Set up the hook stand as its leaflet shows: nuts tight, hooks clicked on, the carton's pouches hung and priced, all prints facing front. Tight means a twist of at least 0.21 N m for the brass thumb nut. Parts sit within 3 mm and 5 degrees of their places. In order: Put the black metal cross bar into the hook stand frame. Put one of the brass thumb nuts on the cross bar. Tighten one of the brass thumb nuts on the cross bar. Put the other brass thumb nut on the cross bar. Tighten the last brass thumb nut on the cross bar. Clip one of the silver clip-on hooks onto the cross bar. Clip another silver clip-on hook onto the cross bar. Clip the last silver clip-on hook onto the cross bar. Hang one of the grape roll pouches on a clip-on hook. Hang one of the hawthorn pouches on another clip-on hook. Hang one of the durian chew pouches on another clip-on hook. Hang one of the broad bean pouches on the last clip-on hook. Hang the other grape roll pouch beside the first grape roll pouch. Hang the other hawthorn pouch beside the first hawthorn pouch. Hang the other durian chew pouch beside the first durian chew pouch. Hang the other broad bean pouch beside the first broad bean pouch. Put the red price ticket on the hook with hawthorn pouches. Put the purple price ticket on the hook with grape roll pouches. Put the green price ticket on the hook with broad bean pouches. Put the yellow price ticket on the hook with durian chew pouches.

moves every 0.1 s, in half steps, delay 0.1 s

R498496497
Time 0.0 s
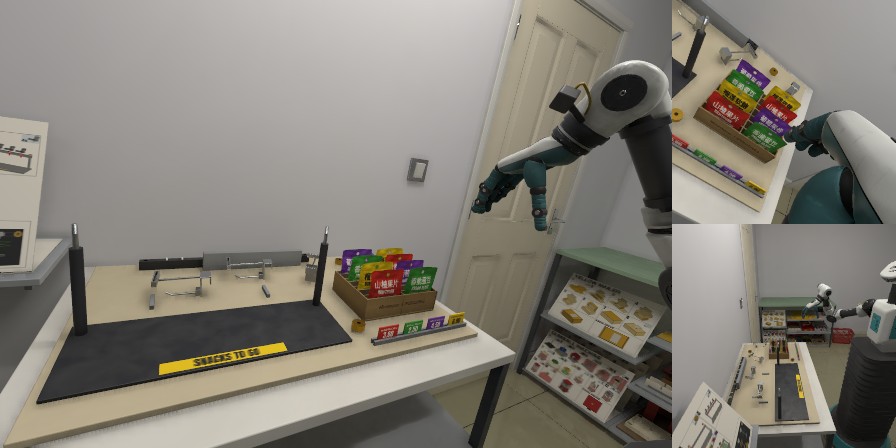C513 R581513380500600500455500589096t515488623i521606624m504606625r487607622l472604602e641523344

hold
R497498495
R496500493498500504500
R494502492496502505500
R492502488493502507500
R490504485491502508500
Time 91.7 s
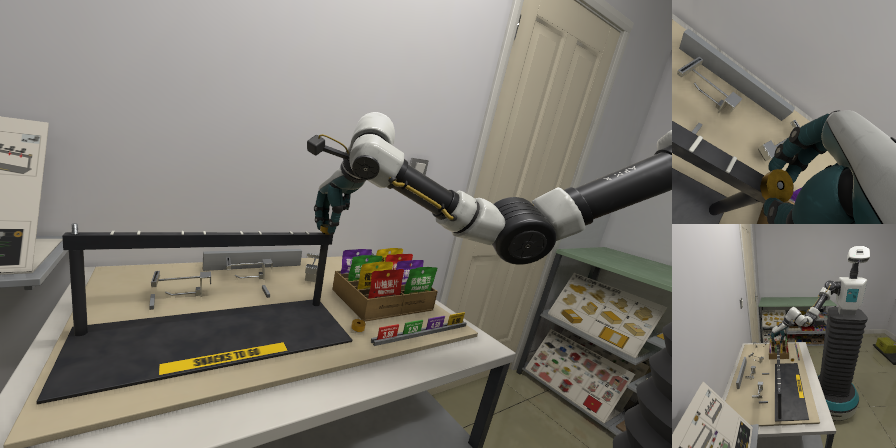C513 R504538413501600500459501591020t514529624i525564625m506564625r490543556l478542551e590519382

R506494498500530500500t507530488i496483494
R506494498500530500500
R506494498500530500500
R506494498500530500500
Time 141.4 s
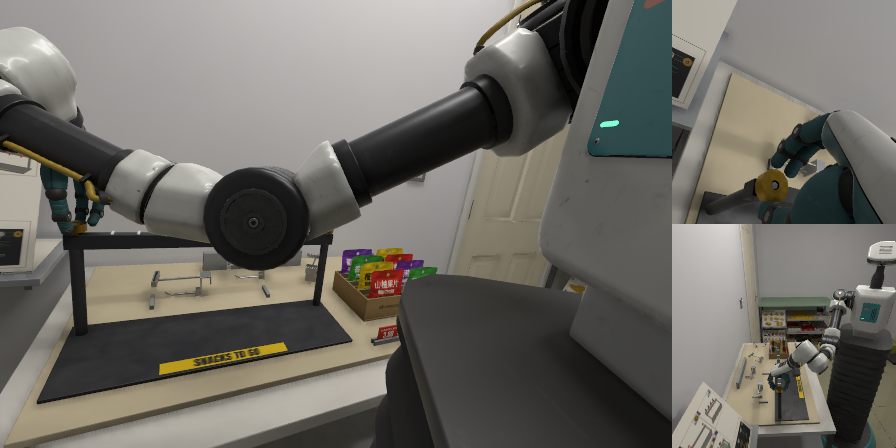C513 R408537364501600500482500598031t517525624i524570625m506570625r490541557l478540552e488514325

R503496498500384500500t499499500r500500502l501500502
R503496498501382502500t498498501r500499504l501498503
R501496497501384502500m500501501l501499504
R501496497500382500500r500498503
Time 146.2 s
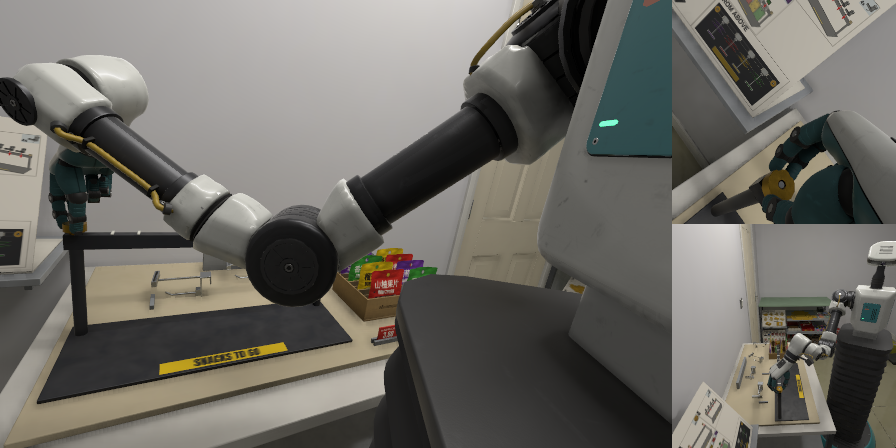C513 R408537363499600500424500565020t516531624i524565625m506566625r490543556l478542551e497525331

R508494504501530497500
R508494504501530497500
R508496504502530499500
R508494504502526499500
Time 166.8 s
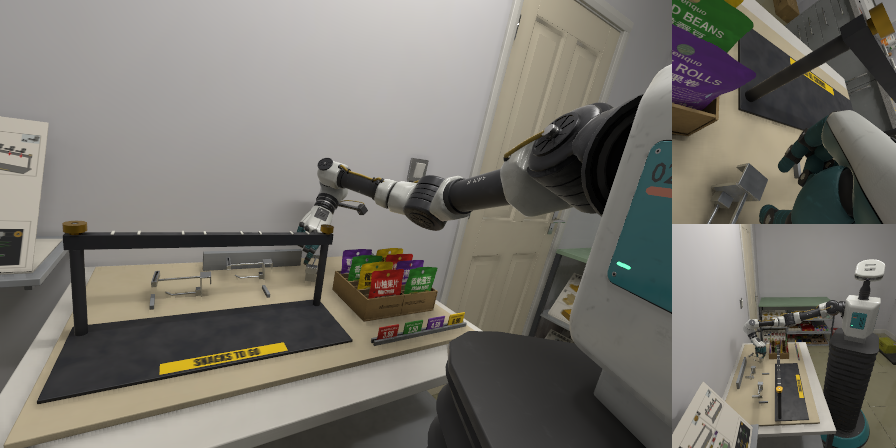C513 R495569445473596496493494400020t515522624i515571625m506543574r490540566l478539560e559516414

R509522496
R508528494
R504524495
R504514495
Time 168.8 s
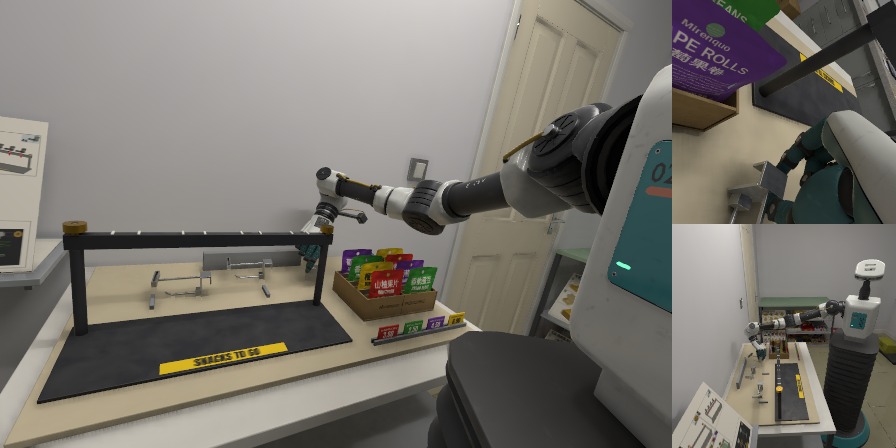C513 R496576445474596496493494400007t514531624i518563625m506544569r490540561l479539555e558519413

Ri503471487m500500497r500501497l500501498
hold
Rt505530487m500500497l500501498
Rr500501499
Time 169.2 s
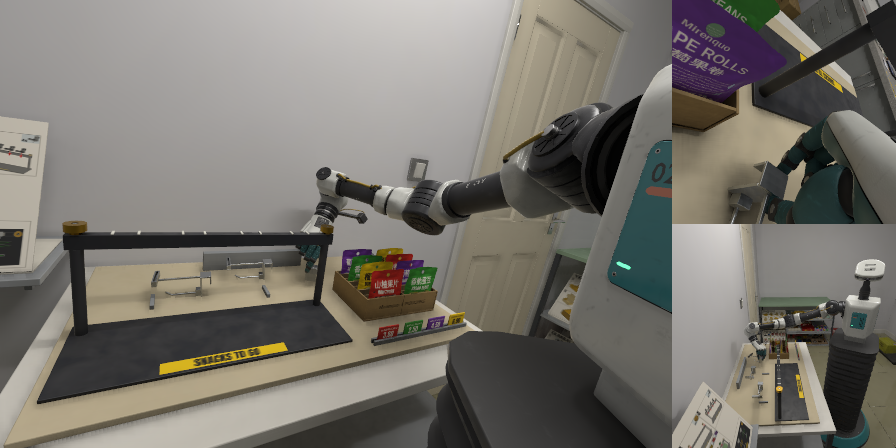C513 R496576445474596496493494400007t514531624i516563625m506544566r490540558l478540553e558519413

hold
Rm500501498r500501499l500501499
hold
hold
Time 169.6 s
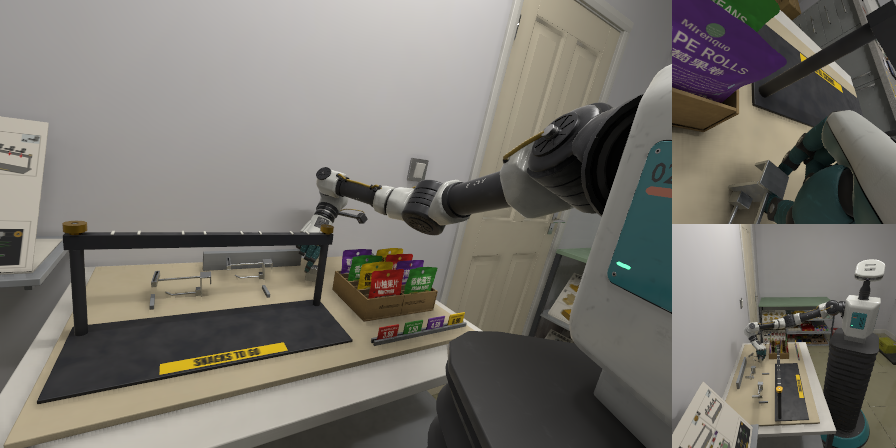C513 R496576445474596496493494400007t515531624i516563625m506544563r490542557l478542551e558519413

R499474496502502499500r499502499
R493456497502506499500
R469446504508516497500
R443450509511526495500
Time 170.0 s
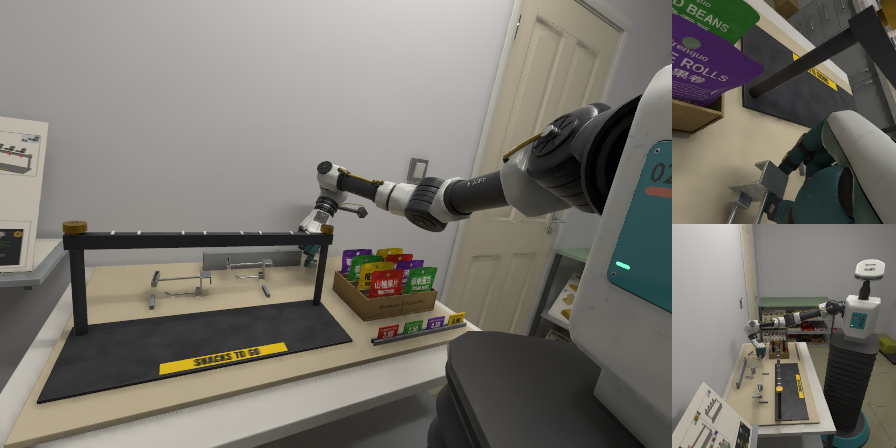C513 R495571446474597497490495401007t515531624i516563625m506545562r490543556l478542551e560517414

R425452510512532492500
R419454508513536491500
R420452506514538493500
R423450501516538494500
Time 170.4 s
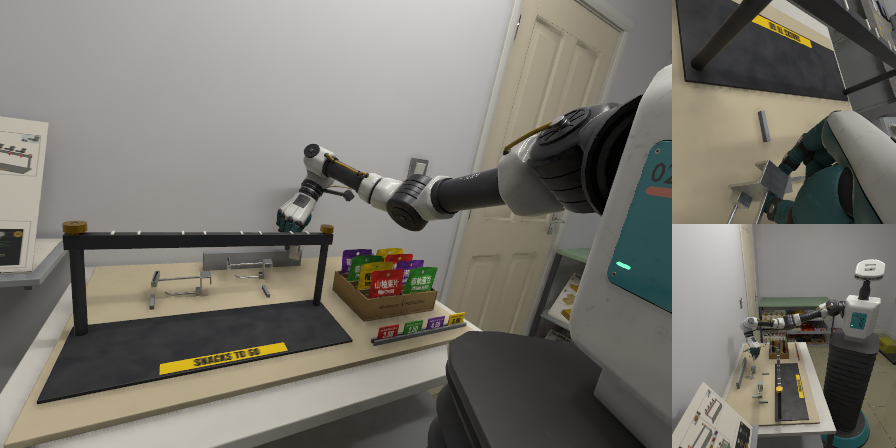C513 R482563448480597509471503404007t515531624i516563625m506545562r490543556l478542551e549517411

R428450497517536496500
R430448492518536498500
R432446488516538499500
R433446482514538500500
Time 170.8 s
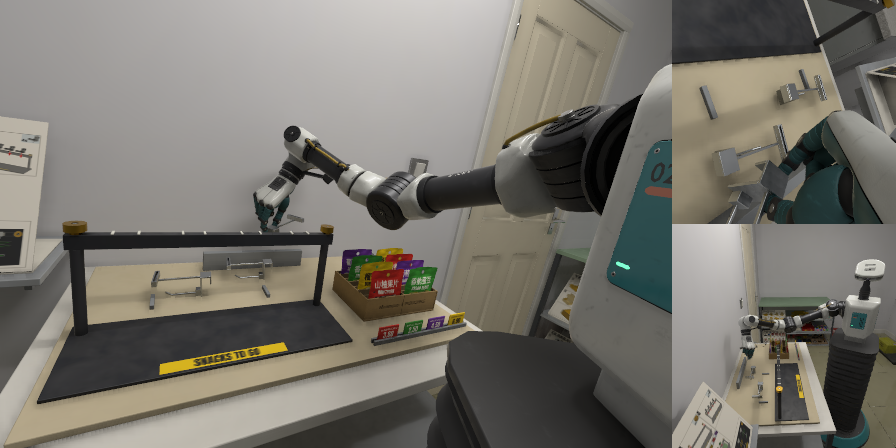C513 R464552449488596525445515418007t515531624i516563625m506545562r490543556l478542551e538517406

R435446478514538500500
R437446475514538500500
R439446471514538503500
R443448468513538506500
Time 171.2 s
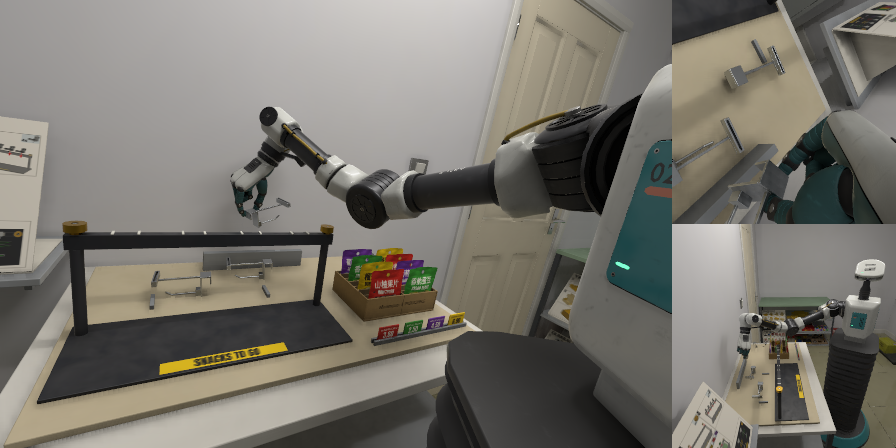C513 R453543446496594535427521435007t515531624i516563625m506545562r490543556l478542551e527516398

R447448463513538506500
R449448460512538504500
R450450454512538504500
R453452452512536507500
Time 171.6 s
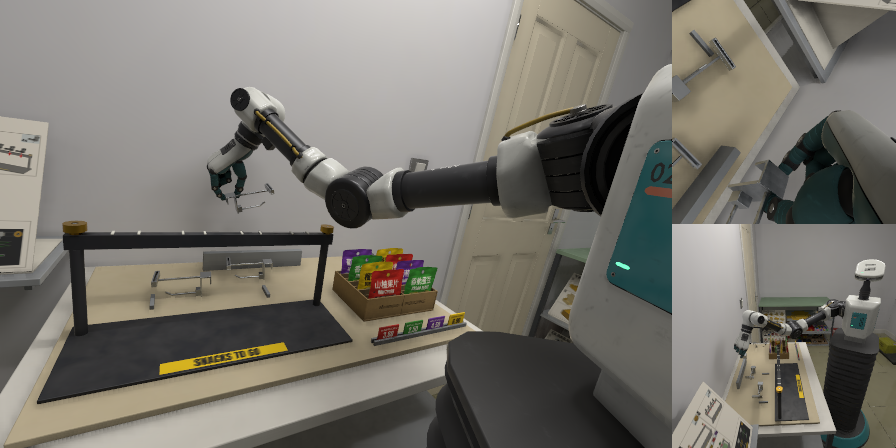C513 R440532439505590543411523462007t515531624i516563625m506545562r490543556l478542551e517515389

R458454448510538508500
R462456446510538508500
R464460442510538508500
R466464441508538509500
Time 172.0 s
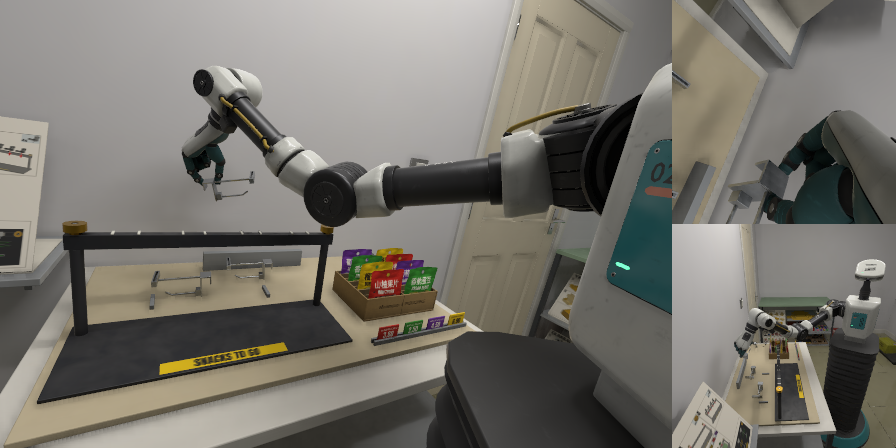C513 R431523429512587547403520488007t515531624i516563625m506545562r490543556l478542551e508513377

R470468438507538510500
R474470436507538510500
R478474435505538511500
R481478436503538512500
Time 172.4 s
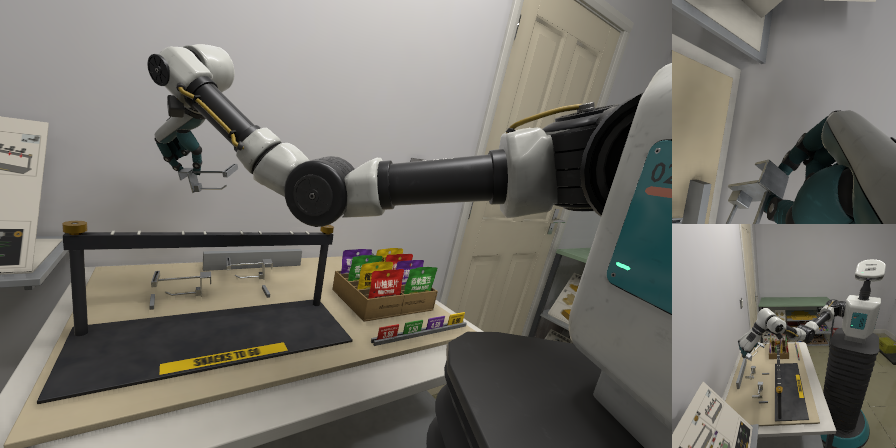C513 R425518417519587546402513516007t515531624i516563625m506545562r490543556l478542551e501511365

R484484433503538512500
R488490431502536511500
R491496429501538512500
R495502431499538513500
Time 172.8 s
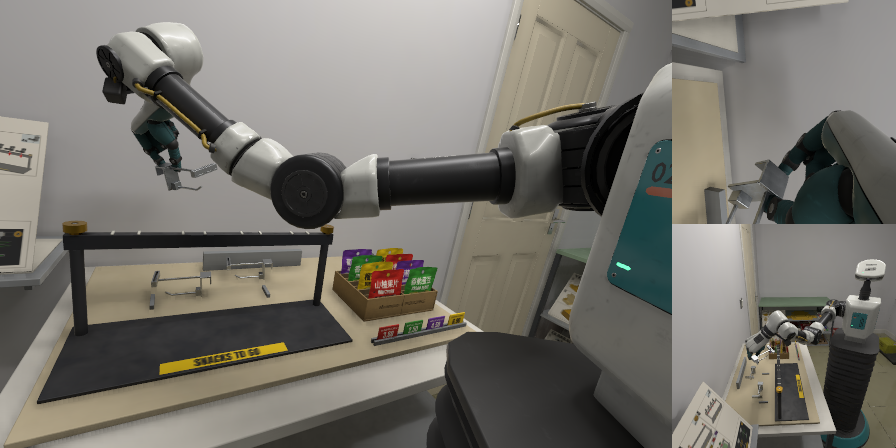C513 R422515403523588542409505541007t515531624i516563625m506545562r490543556l478542551e498509353

R498508432496538512500
R502514431495538511500
R505520432493536512500
R508528432492536513500
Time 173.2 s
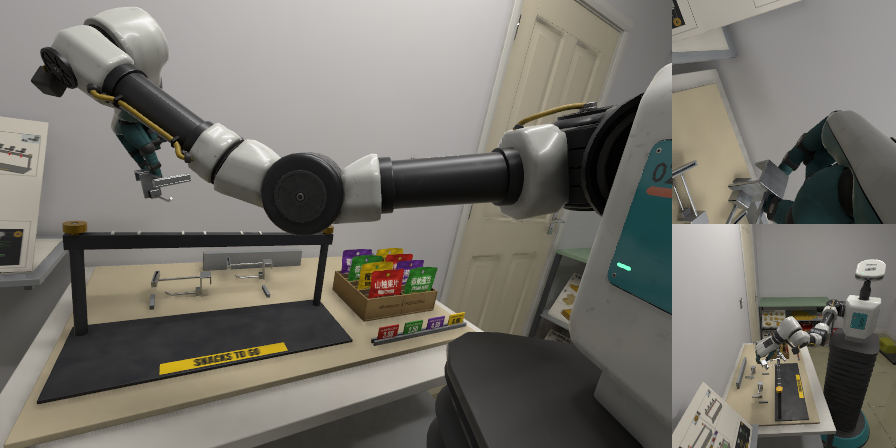C513 R421518389526591533423499564007t515531624i516563625m506545562r490543556l478542551e496509344

R512538435491538511500
R515544437489538509500
R518548440489534509500
R518548444489532509500
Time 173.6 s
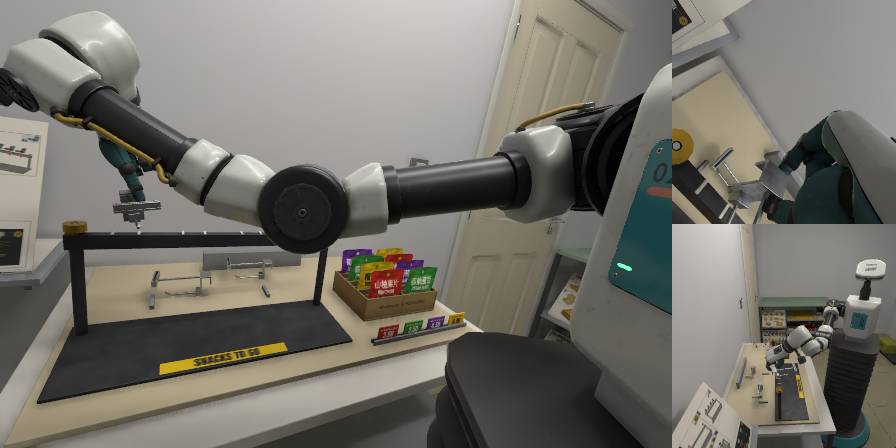C513 R423527376525595520442498582007t515531624i516563625m506545562r490543556l478542551e497512336

R513544465492522506500
R507544481494512502500t505528488
R502532496
hold
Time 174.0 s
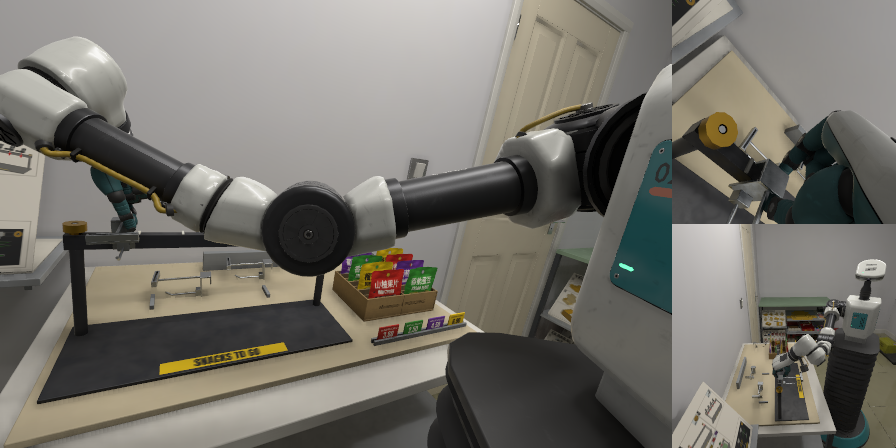C513 R425536370523597512454500589007t516532624i515563625m506545562r490543556l478542551e499517333

hold
hold
hold
R502496506495496503500
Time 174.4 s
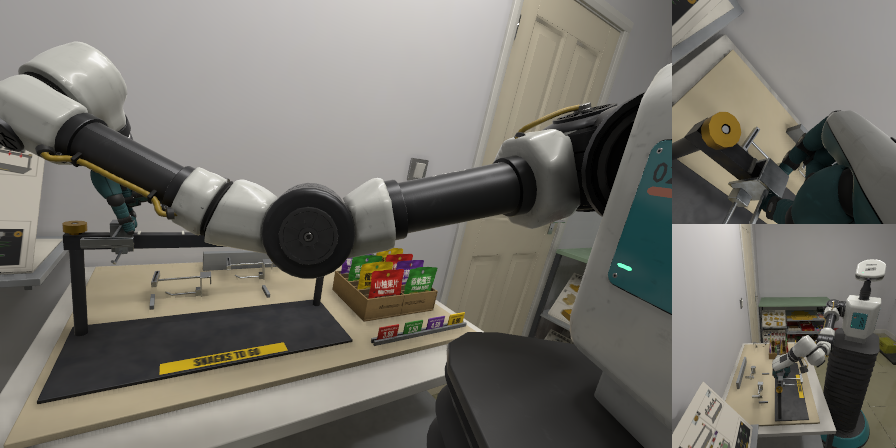C513 R425537370523597512454500589007t517532624i515563625m506545562r490543556l478542551e499518333

R500498514493494507500
R502500513
R502504506
R503508501
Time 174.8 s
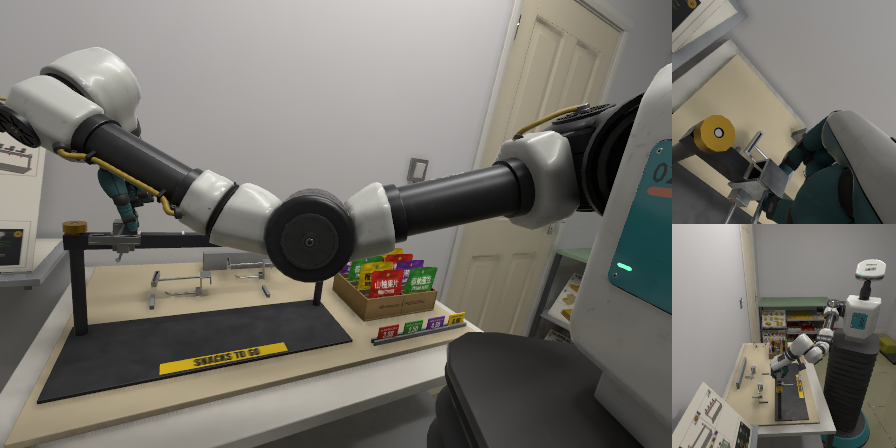C513 R424537372520598509452502588007t517532624i515563625m506545562r490543556l478542551e500520335

R502512499
R502516499
R502516499
R502514499
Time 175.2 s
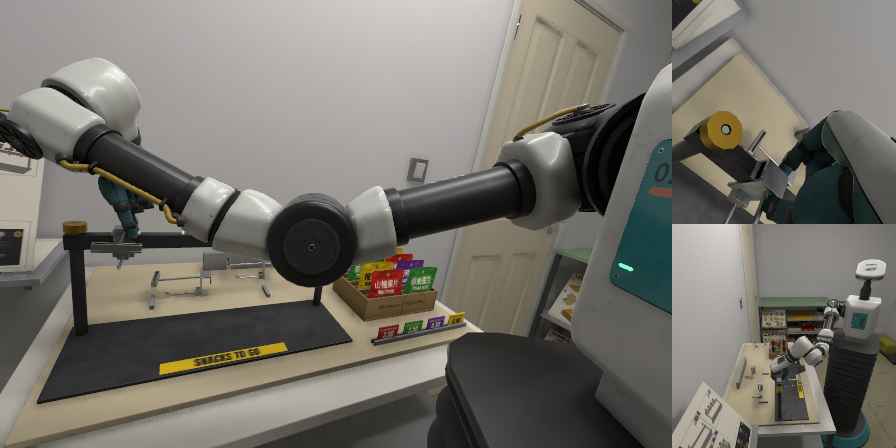C513 R424541372520598509452502588007t516531624i515563625m506545562r490543556l478542551e500521335

R502510499
R502510499
R502510499500498500500
R502508499t503530488
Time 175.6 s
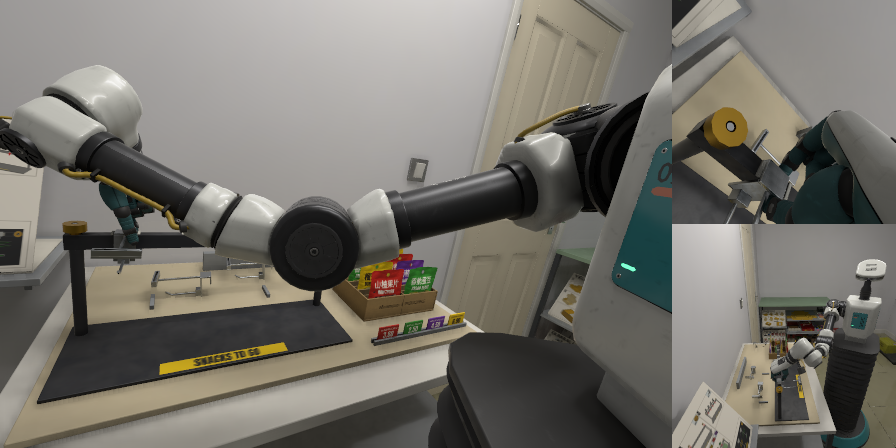C513 R424542372519598509452501588008t516531624i515562625m506545562r490543556l478542551e501522335

R502504496499496498500
R502496496
R502490496
R502490496
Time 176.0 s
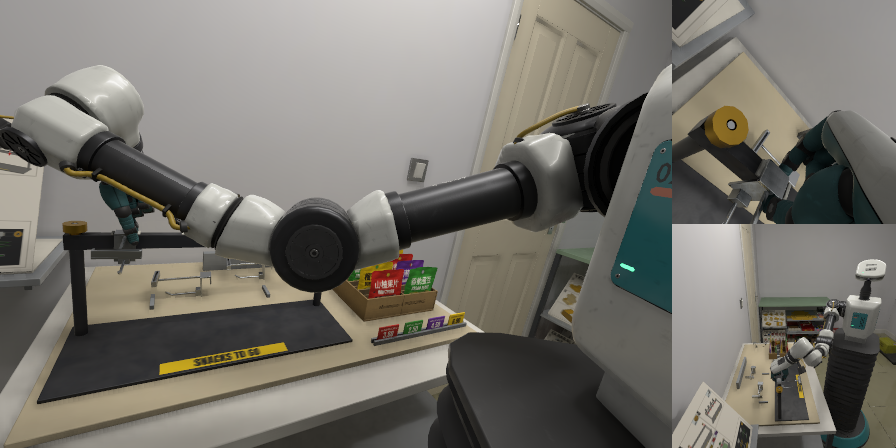C513 R424542372520598509450502587008t516531624i515562625m506545562r490543556l478542551e501522335

R502490496
hold
hold
R503496498
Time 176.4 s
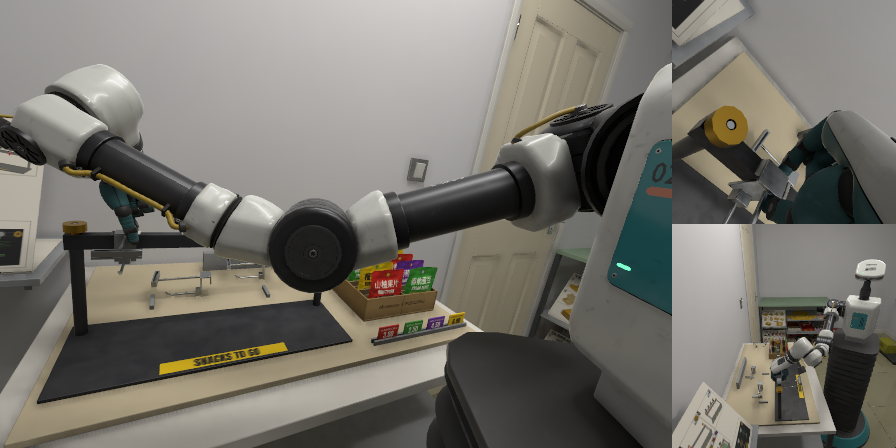C513 R424542372520598509450502587008t516531624i515562625m506545562r490543556l478542551e501523335

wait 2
Rt502529488
Rt500518494i503481493
R502494496t500503499i500497499
R501492497t500498500i500502500
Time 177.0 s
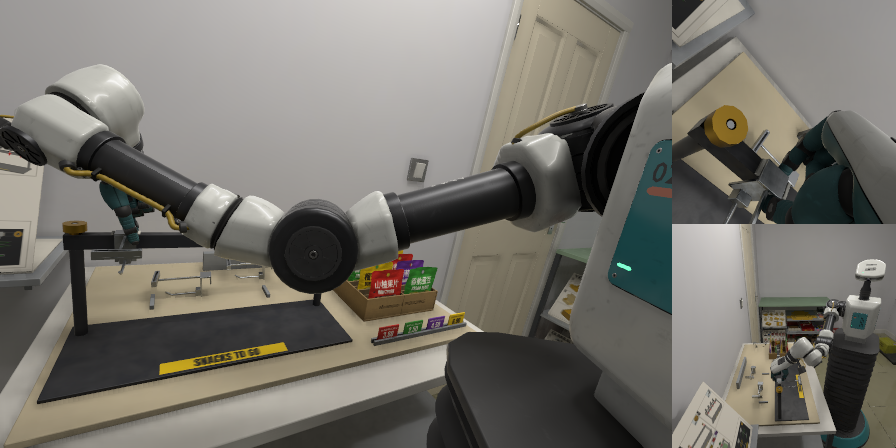C513 R424542372520598509450502587008t516531624i515563625m506545562r490543556l478542551e501523335

Rt500497500i500503500
Rt500493500i500506500m500500502r500499501l500499501
R503498498i500506500r500499502
Rt499496500i500503500m500499508r500498506l501498505
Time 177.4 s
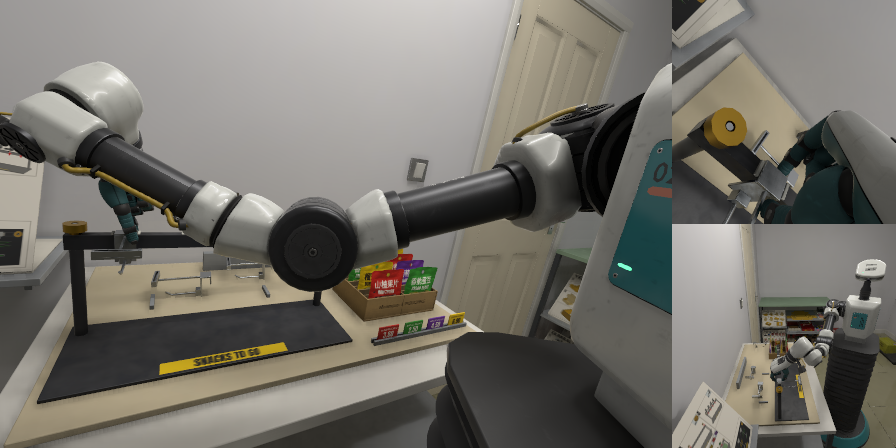C513 R424541372520598509450502587016t516525624i515568625m506545563r490543556l478541551e501522335

Rt499500500m500498508r500499504l501499503
Rm500499507r500499507l501499506
Rm500500502
Rm500500502r500499503l501499504
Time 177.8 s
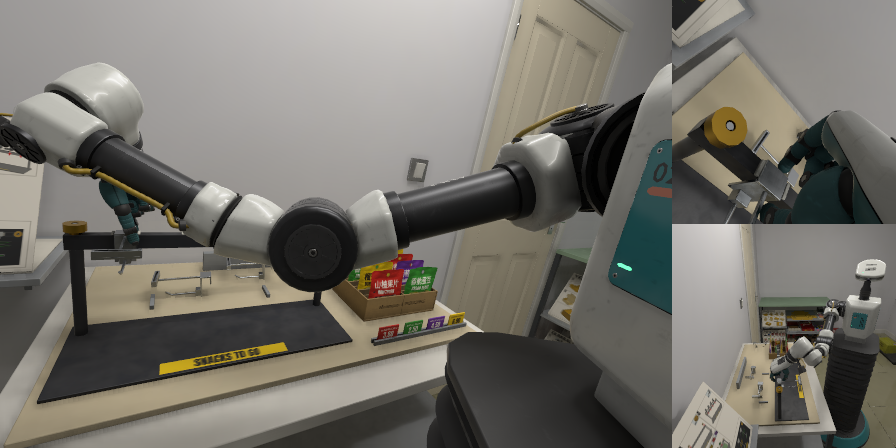C513 R424541372520598509450502587018t515524624i515570625m506543572r490541563l478539557e501522335

Rm500501502r500500502
Rl500500501
Rr500500501
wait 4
R502498499
hold
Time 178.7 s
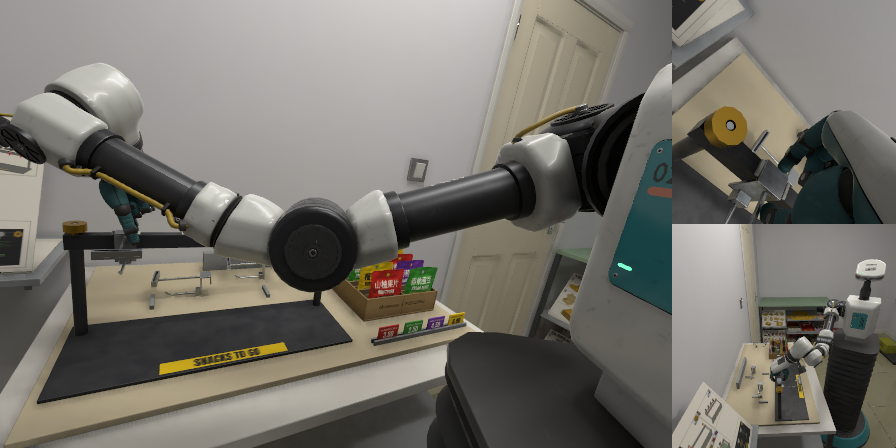C513 R424541372520598509450502587018t515524624i515570625m506544574r490540566l478539560e501522335

hold
hold
R503476498
R502454503500502500500t500498500i500501500
R496438527502512499500
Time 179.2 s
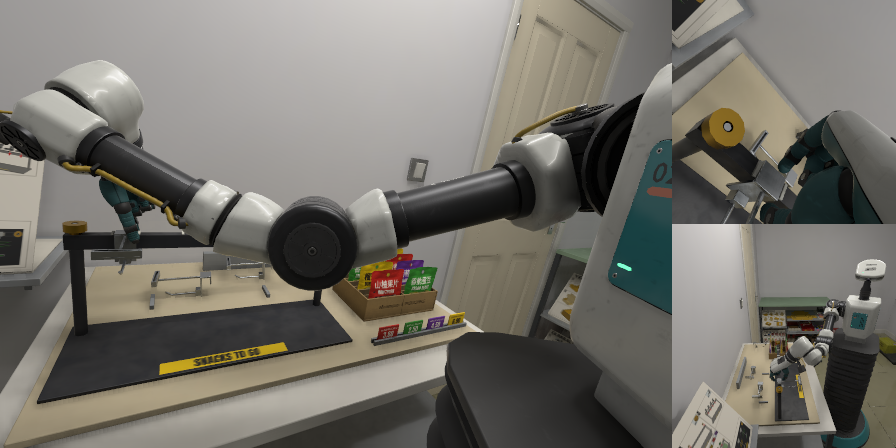C513 R424539372520598509450502587018t515524624i515570625m506544574r490540566l478539560e501522335

R493446555501522497500
R498486580501530497500
R508536588499532498500
R520568583499532498500
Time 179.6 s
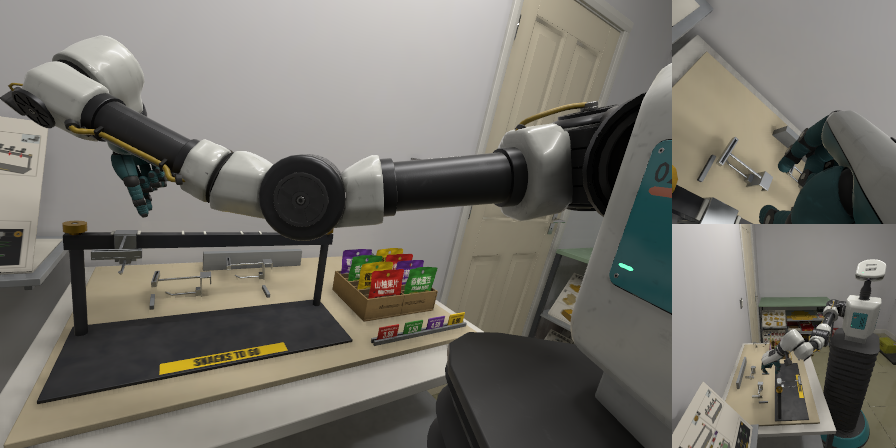C513 R424534384523597506465503594020t515522624i515571625m506544574r490540566l478539560e496510341

R525570565499528498500
R524552544501524497500
R520530523502518499500
R512508507500510500500
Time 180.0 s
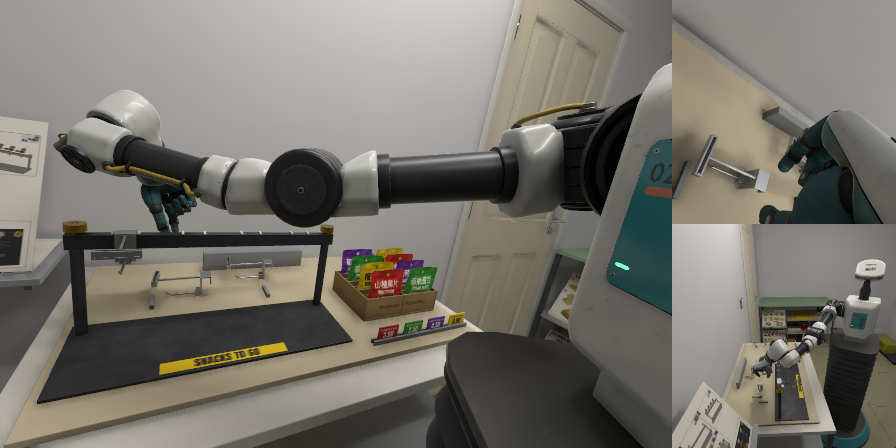C513 R427546396526597501482504598020t515522624i515571625m506544574r490540566l478539560e497508349

R507502500
hold
hold
R503490498
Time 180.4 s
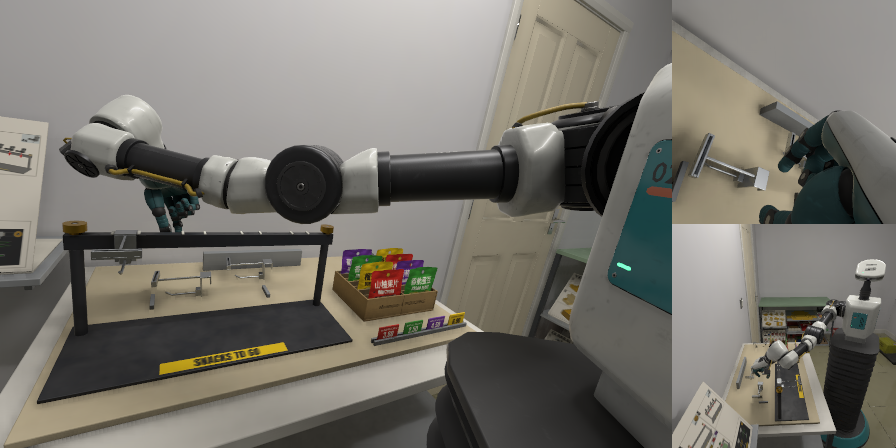C513 R428548398526597500486504599020t515522624i515571625m506544574r490540566l478539560e497507349

R503478498e500478500
R503460498501500502500e501458502
R503444498e503438501
R505442497e500432500
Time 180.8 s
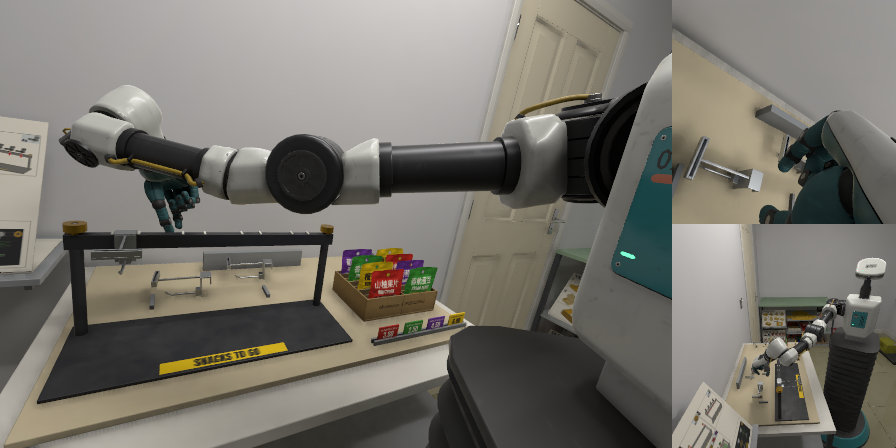C513 R428543398525597500486504599020t515522624i515571625m506544574r490540566l478539560e497504349

R504450495e500434500
R504460495e500442500
R503458498e501442502
R503454498e501440502
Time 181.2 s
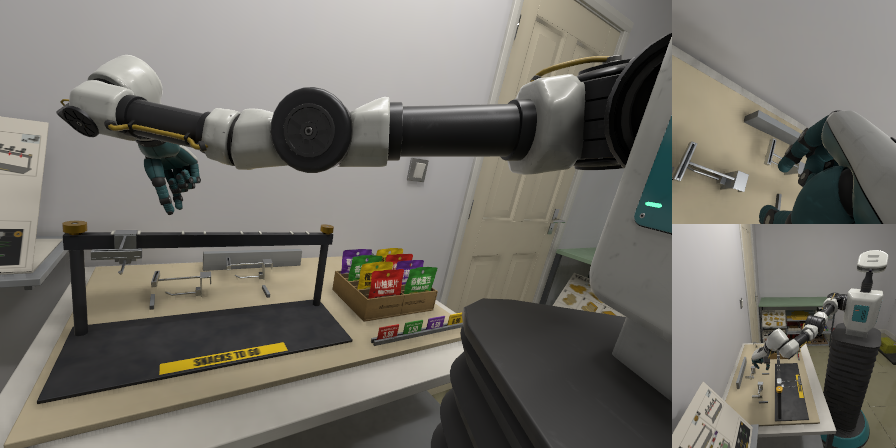C513 R428533398525597500486504599020t515522624i515571625m506544574r490540566l478539560e497491349

R503458498e501440502
R505472497e501452502
Re499478503
hold
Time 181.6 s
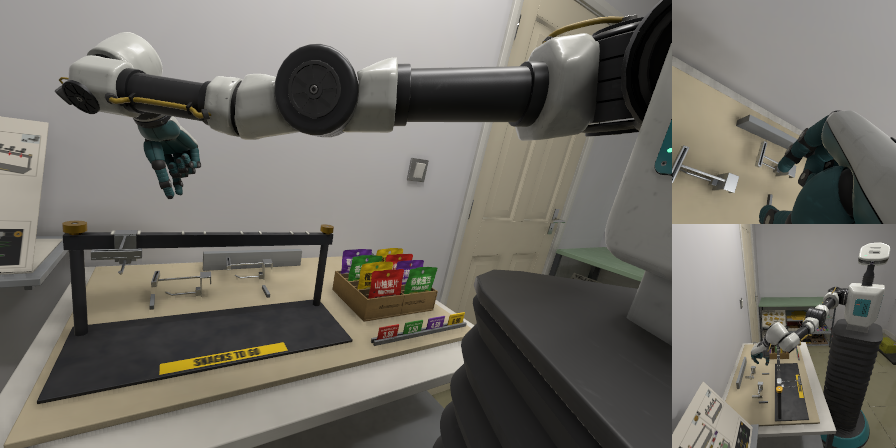C513 R428526398525597500486504599020t515522624i515571625m506544574r490540566l478539560e497480349

hold
hold
hold
hold
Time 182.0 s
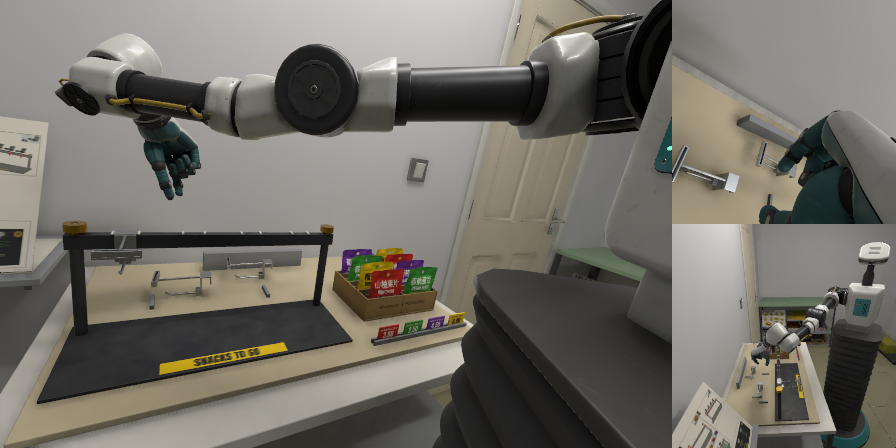C513 R428527398525597500486504599020t515522624i515571625m506544574r490540566l478539560e497480349

B502502497
B507508491
B514515483
B520521475
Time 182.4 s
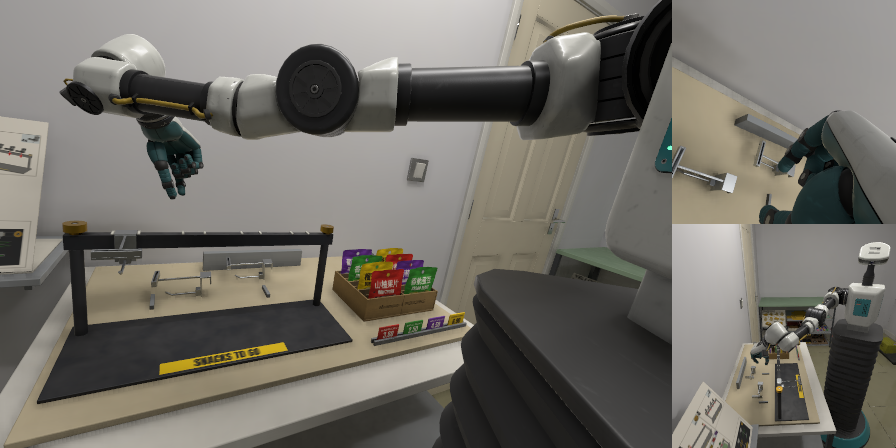C513 R429527399525597499488504599020t515522624i515571625m506544574r490540566l478539560e496480349

B526527468
B531532461
B536537455
B541541450
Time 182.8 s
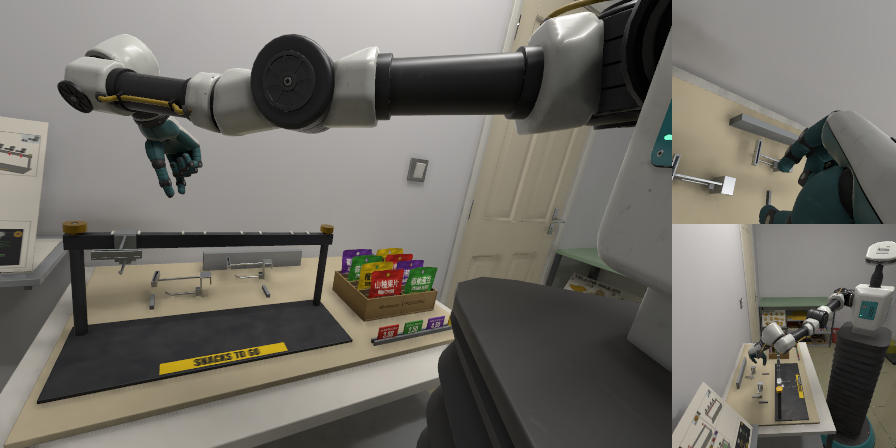C513 R427526401525597498496504600021t515522624i515571625m506544574r490540566l478539560e491480346

B544544446
B546545444
B548547442
B548547441
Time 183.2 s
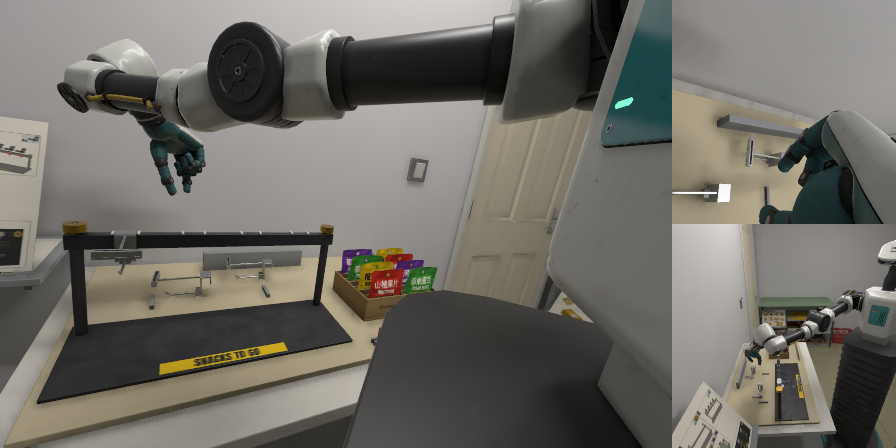C513 R426526407524597493513504599021t515522624i515571625m506544574r490540566l478539560e481480342

B548547441
B546545444
B544544446
B541541450
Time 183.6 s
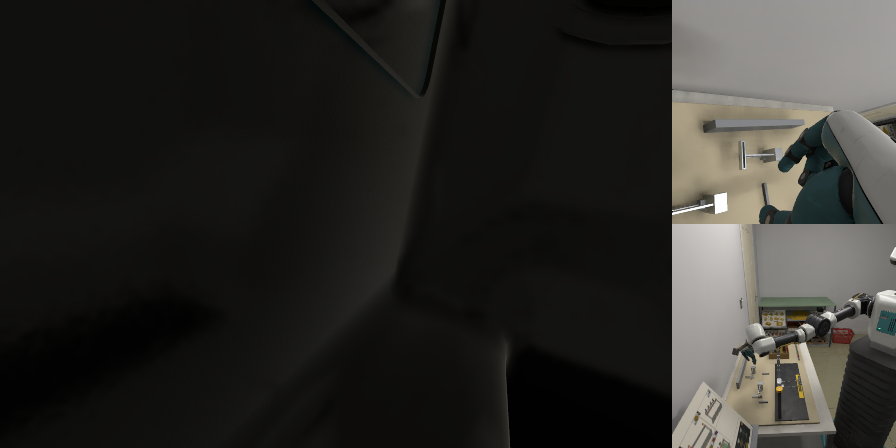C513 R426527413523597490528504596020t515522624i515571625m506544574r490540566l478539560e469480341

B536537455
B532532461
B526527467
B521522474
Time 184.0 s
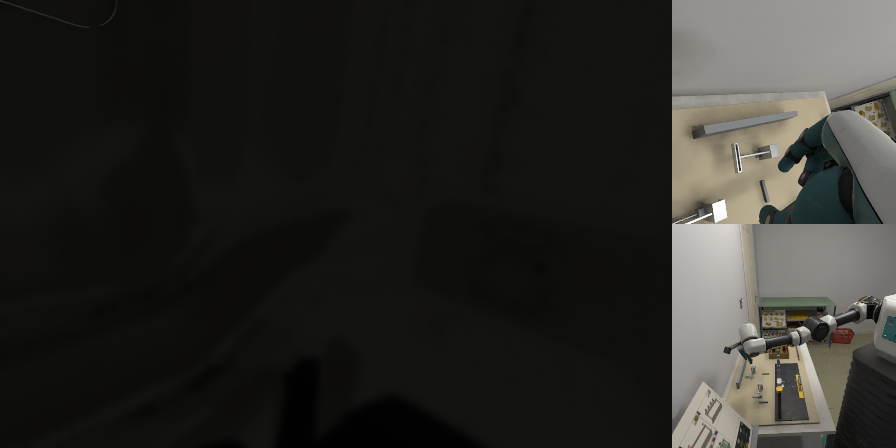C513 R426527418521597486542504591021t515522624i515571625m506544574r490540566l478539560e460480340

B514515481
B508508489
hold
hold
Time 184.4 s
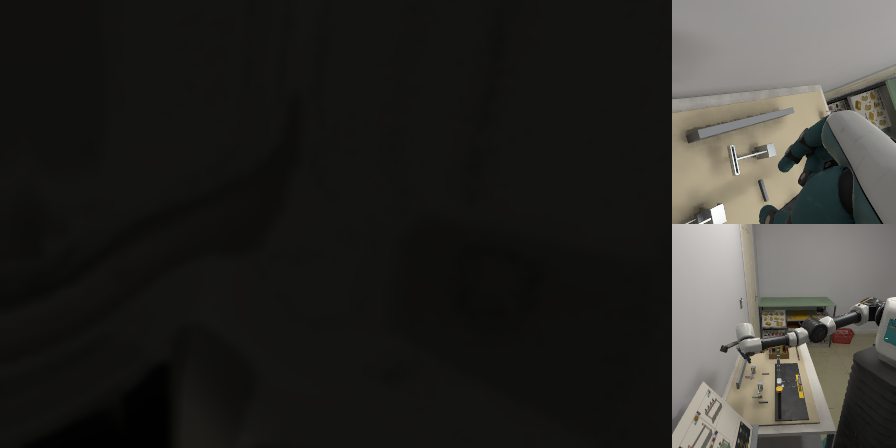C513 R427527420521597485546504589021t515522624i515571625m506544574r490540566l478539560e456481341

hold
hold
hold
hold
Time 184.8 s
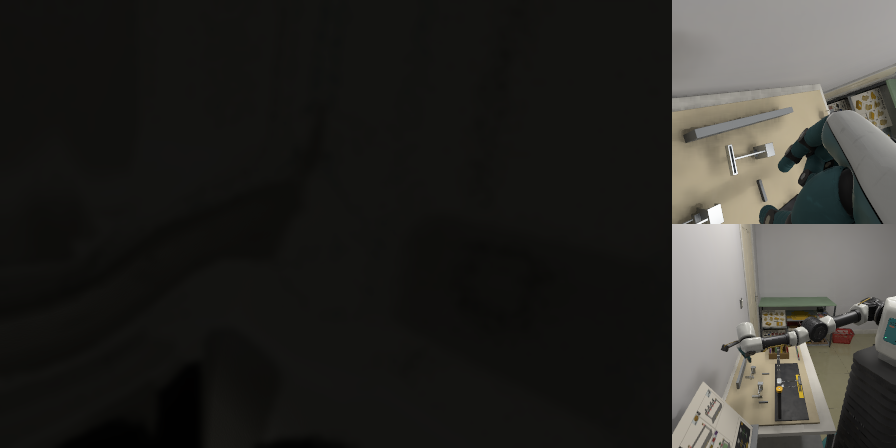C513 R428527420520597485546504589021t515522624i515571625m506544574r490540566l478539560e456480341

hold
hold
hold
R509506489502506503500
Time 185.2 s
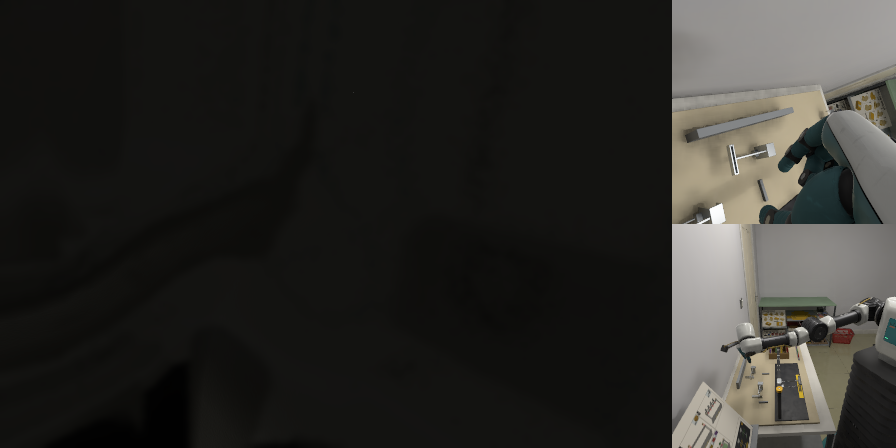C513 R427527420520597485546504589021t515522624i515571625m506544574r490540566l478539560e456480340

R515516483503512505500
R523534477503522508500
R528540474505528511500
R532552472506534513500
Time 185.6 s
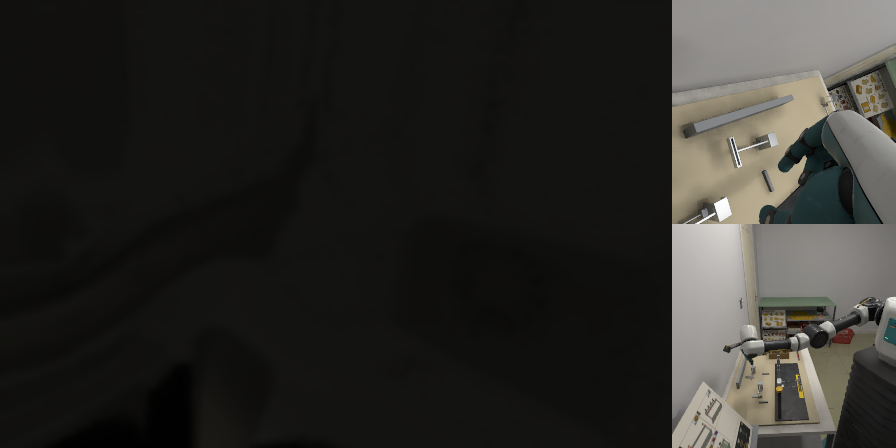C513 R430532417515598485555504583021t515522624i515571625m506544574r490540566l478539560e458490339

R532558472506536513500
R528560474507536510500
R525564476507536510500
R523568477507536510500
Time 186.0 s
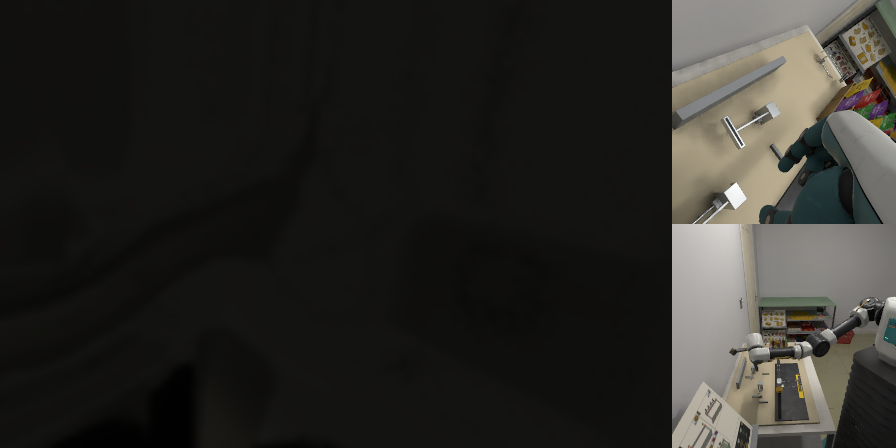C513 R436544413503599488573506568021t515522624i515571625m506544574r490540566l478539560e463504337

R522574478507538510500
R520578479507536507500
R518576483506532506500
R513562487505524504500
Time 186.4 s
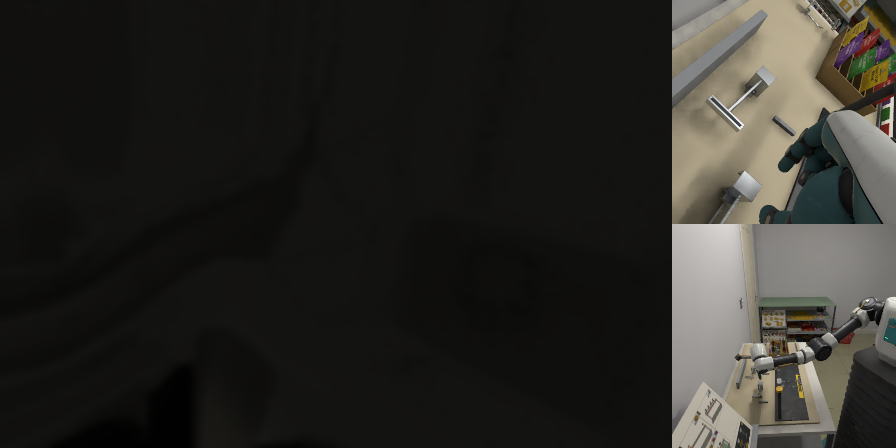C513 R440560409494600493588508547021t515522624i515571625m506544574r490540566l478539560e467512334

R509544489505518504500
R504520492
hold
hold
